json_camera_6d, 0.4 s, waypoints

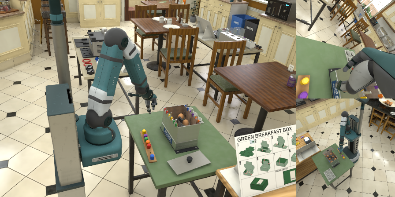R 21 68 1538, 7 87 48, 46 -46 76, 18, tips 15 24 124, 15 70 125, 7 44 74. Base. Camera 1033, 5 -86 -51
{"arm": {"position": [0.021, 0.068, 1.538], "rotation": [-0.887, -0.165, 0.431, 0.456, -0.457, 0.764], "gripper": 0.018, "thumb": [0.015, 0.024, 0.124], "index": [0.015, 0.070, 0.125], "middle": [0.007, 0.044, 0.074]}, "base": [0.000, 0.000, 0.000]}

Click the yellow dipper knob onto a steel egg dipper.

{"arm": {"position": [-0.021, 0.134, 1.590], "rotation": [-0.890, -0.223, 0.398, 0.456, -0.432, 0.778], "gripper": 0.018, "thumb": [0.015, 0.024, 0.124], "index": [0.014, 0.070, 0.126], "middle": [0.007, 0.044, 0.075]}, "base": [0.000, 0.000, 0.000]}
